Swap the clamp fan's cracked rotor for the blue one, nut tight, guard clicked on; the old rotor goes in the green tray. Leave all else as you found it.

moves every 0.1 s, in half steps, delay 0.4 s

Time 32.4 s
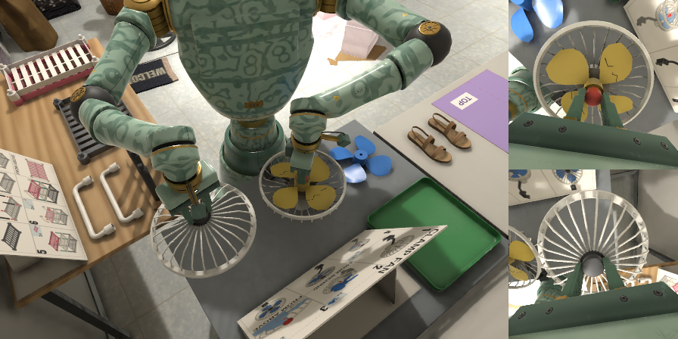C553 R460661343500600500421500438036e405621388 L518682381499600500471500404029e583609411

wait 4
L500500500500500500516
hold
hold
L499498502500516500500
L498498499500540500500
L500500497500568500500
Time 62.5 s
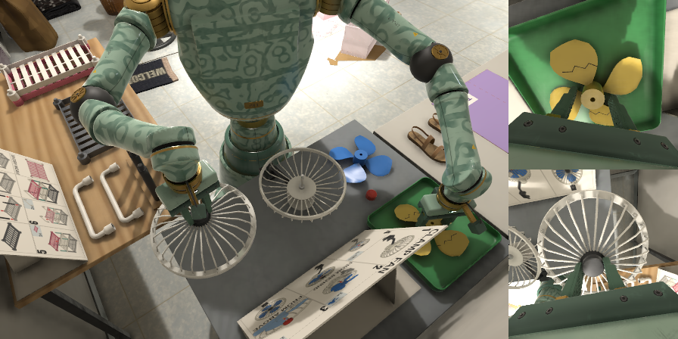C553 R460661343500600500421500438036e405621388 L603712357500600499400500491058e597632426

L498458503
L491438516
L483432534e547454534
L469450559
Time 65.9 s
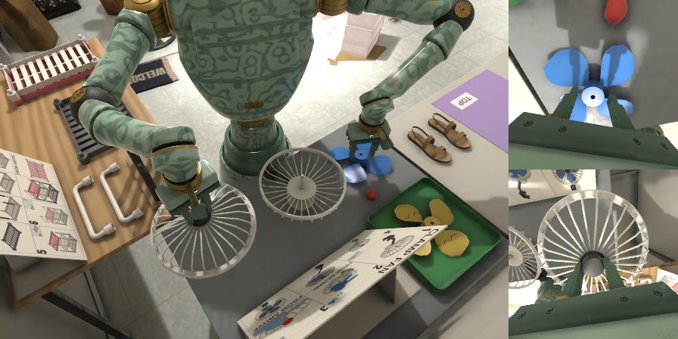C553 R460661343500600500421500438036e405621388 L569712419500600500400500491054e619624461

L500500500500500500460
L500500500500500500460
L499500502500500500490
L499500502500500500490
L499500502500500500490
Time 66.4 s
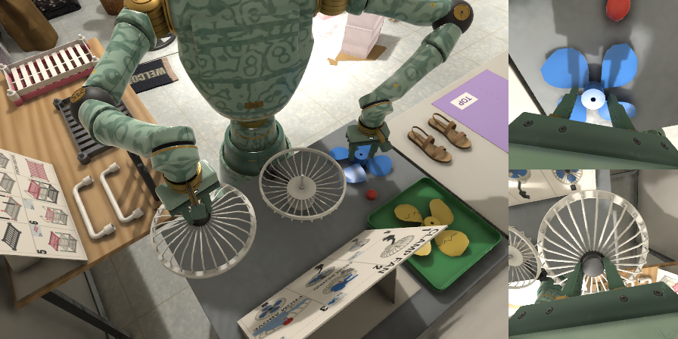C553 R460661343500600500421500439036e405621388 L569714420500600500400500491052e619625460

hold
L500500500
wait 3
L500478500
L498454499
L495432496
L492416494
L489402492
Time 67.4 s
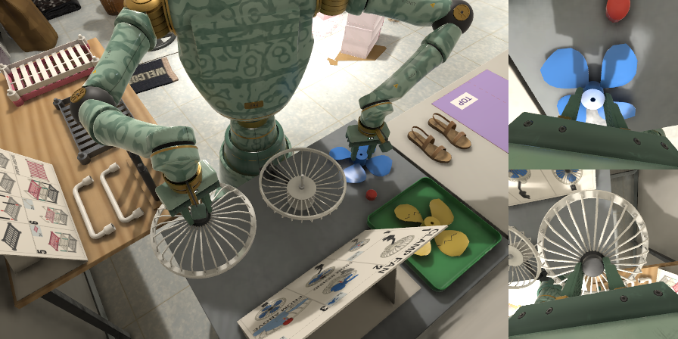C553 R460661343500600500421500438036e405621388 L569714419500600500400500491038e619625460

L485394489500500500500
L482394487
L476400482
L454424464
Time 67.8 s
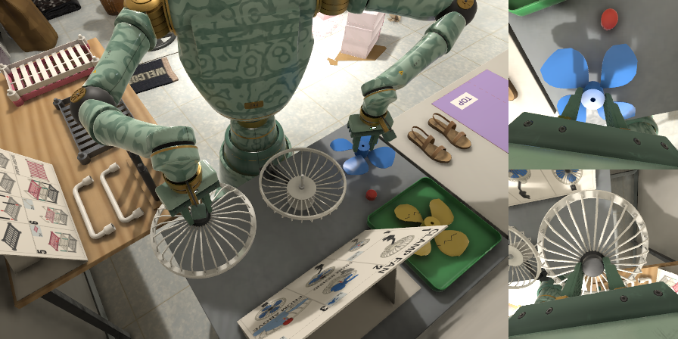C553 R460661343500600500421500438036e405621388 L568700419500600500400500491038e620620463

L431454448e466480397
L418478436
L413490432
L413494432
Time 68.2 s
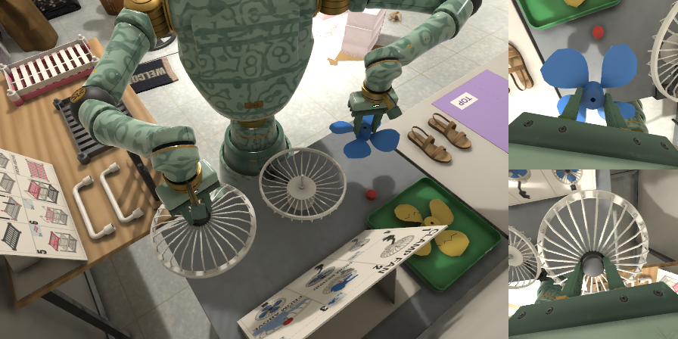C553 R460661343500600500421500438036e405621388 L564678416500600499400500491038e621613461

L412494434
L412496434
L412496434
L420496440
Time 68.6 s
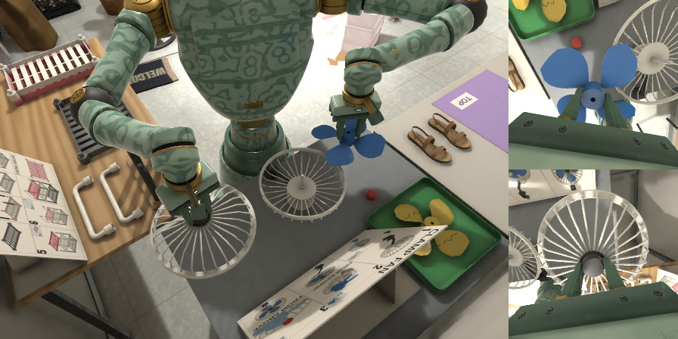C553 R460661343500600500421500439036e405621388 L548671403500600501400501491038e611610438

L433498449497500500500
L456508466
L478518482
L493516493
